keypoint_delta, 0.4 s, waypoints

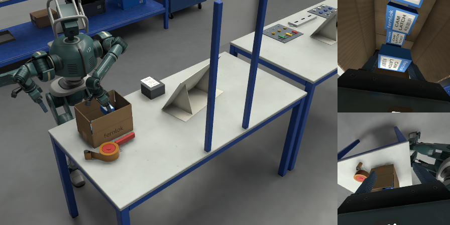R -684 1215 1675, 22 96 16, -61 1 79, 100. L -356 1316 1777, 25 95 19, -60 -1 80, 72. Base. Camera 1468, 0 60 80, 100 1 0

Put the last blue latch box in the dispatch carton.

R500500500 L499564500508500491493500510 B500500500
